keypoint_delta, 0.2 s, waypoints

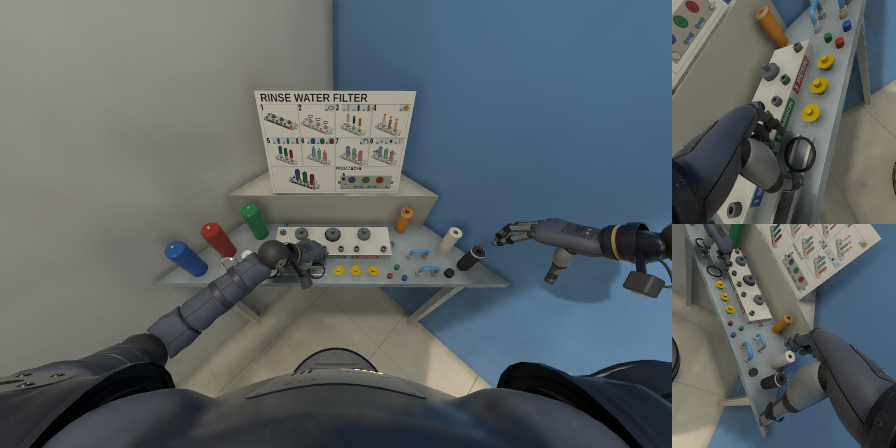R 417 454 223, 0 100 0, -62 0 79, 96, tips 15 -12 123, 21 106 124, 4 106 125, -13 107 122, -28 104 102. L -69 687 313, 0 100 0, -72 0 -69, 45, tips 15 -6 124, 15 -88 126, 6 -44 74, -10 -40 66, -21 -39 60. Base. Head 0 55. Camera 737, 0 82 57, 100 0 0

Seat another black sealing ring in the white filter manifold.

R500500501499500499501500501t500500500i500500500r500500500l500500500 L501501500500500500499500500t500499500i500500500m500500500r500500500l500500500 B500500499
